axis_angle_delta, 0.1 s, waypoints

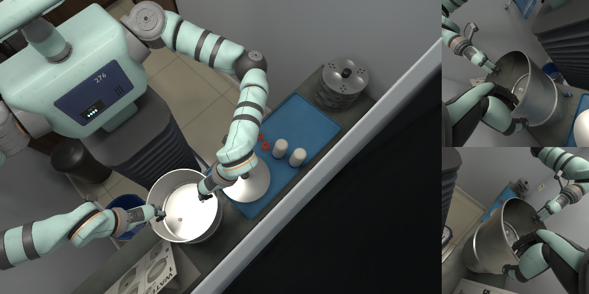R 396 -124 291, 5 -14 -99, 34 93 -11, 23, tips 13 23 104, 19 58 105, 3 58 105. L 464 61 293, 13 8 -99, 32 94 12, 24, tips 13 -22 104, 18 -61 104, 4 -57 105. Base. Camera 611 15 989, -31 20 -93, 68 73 -7

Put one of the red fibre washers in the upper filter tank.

right position: 0.0 0.0 0.2; rotation: -0.15 0.68 0.72 0.5; gripper: 2.3; thumb: 0.0 -0.1 0.0; index: -0.1 -0.1 0.0; middle: 0.0 0.0 0.1
left position: 0.0 0.0 0.2; gripper: 2.5; thumb: 0.0 0.0 0.0; index: 0.0 0.3 0.1; middle: -0.1 0.0 0.0
base: 0.0 0.0 0.0
